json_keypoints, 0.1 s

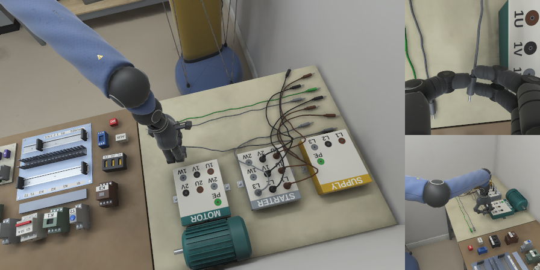R 879 -343 66, 7 13 -99, 97 -25 3, 3, tips 0 -14 157, 15 11 159, -15 13 160. Camera 1202 -290 846, -40 4 -92, 31 95 -9
{"arm": {"points": [871.5, -359.2, 184.6, 868.3, -340.3, 65.6, 890.5, -346.0, 66.3], "thumb": [0.0, -13.5, 157.5], "index": [15.2, 11.3, 158.8], "middle": [-15.2, 12.6, 159.7]}}

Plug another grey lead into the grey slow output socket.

{"arm": {"points": [883.4, -352.2, 212.6, 893.5, -311.5, 99.7, 912.2, -318.5, 100.6], "thumb": [0.0, 1.5, 148.0], "index": [15.2, -1.2, 152.3], "middle": [-15.2, -1.4, 152.1]}}
